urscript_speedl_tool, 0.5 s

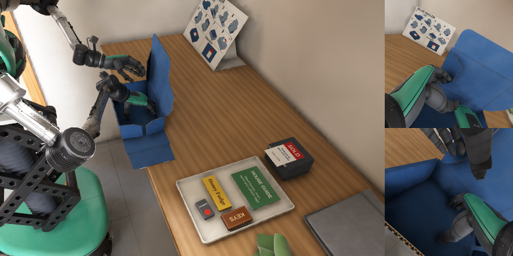R -181 797 902, 2 100 1, 84 -2 55, 85, tips 15 -3 124, 21 96 126, 4 98 125, -12 97 122, -27 97 106. L -187 660 976, 75 47 -47, -53 0 -85, 56, tips 15 -10 124, 21 -80 126, 4 -83 125, -13 -84 121, -27 -85 109. Base. Camera 1573, 3 69 72, 100 -5 0

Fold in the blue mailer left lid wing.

speedl(in_tool([0.000, 0.000, 0.000, 0.00, 0.00, 0.00]), a=5) # right
rq_move(69) # right
set_thumb([0.000, 0.002, 0.002]) # right
set_index([0.000, 0.000, 0.000]) # right
set_middle([-0.001, -0.004, -0.001]) # right
set_ring([0.000, 0.000, 0.000]) # right
set_little([0.000, 0.000, 0.000]) # right
speedl(in_tool([-0.005, -0.006, -0.009, -0.13, -0.01, 0.07]), a=5) # left
rq_move(102) # left
set_thumb([0.000, 0.000, 0.000]) # left
set_index([-0.001, -0.006, -0.002]) # left
set_middle([0.000, 0.000, 0.000]) # left
set_ring([0.000, 0.000, 0.000]) # left
set_little([0.000, 0.000, 0.000]) # left
set_base([0.000, 0.000, 0.000])
